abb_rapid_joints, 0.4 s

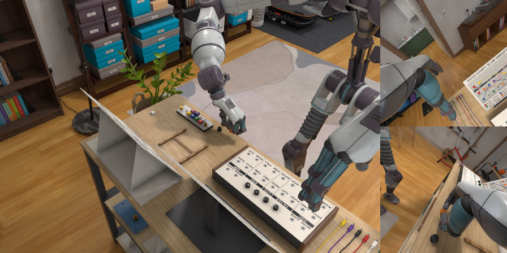R joints 80 50 -93 107 99 -49 -56, 530 -97 35, 0 0 -100, -19 98 0, 3, tips 24 41 133, 27 73 136, 9 55 79. L joints 99 64 -60 88 73 -80 20, 771 488 483, 0 0 -100, -100 0 0, 119, tips 22 14 152, 30 -130 154, 6 -130 154. Torso joints 534. Base. Camera 1186 668 936, -38 -65 -66, -86 52 -1
T_ROB_R: MoveAbsJ [79.9,50.3,-92.5,107.3,99.0,-49.4,-56.1], vmax, fine, tool0;
T_ROB_R: g_MoveTo 3.1;
T_ROB_R: Set_thumb [24.2,40.7,133.4];
T_ROB_R: Set_index [26.7,73.2,136.0];
T_ROB_R: Set_middle [9.0,55.1,79.1];
T_ROB_L: MoveAbsJ [98.6,64.0,-59.6,87.8,72.8,-80.4,20.4], vmax, fine, tool0;
T_ROB_L: g_MoveTo 119.0;
T_ROB_L: Set_thumb [21.5,13.5,151.9];
T_ROB_L: Set_index [29.9,-129.7,153.6];
T_ROB_L: Set_middle [5.8,-130.2,154.5];
Set_torso [534.2];
Set_base [0.0,0.0,0.0];

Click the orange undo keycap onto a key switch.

T_ROB_R: MoveAbsJ [81.9,57.5,-90.0,104.4,106.9,-53.0,-63.1], vmax, fine, tool0;
T_ROB_R: g_MoveTo 0.0;
T_ROB_R: Set_thumb [25.1,48.3,130.3];
T_ROB_R: Set_index [27.8,66.6,132.4];
T_ROB_R: Set_middle [9.0,55.1,79.0];
T_ROB_L: MoveAbsJ [98.7,63.9,-59.6,87.7,72.8,-80.4,20.3], vmax, fine, tool0;
Set_base [0.2,0.1,0.0];
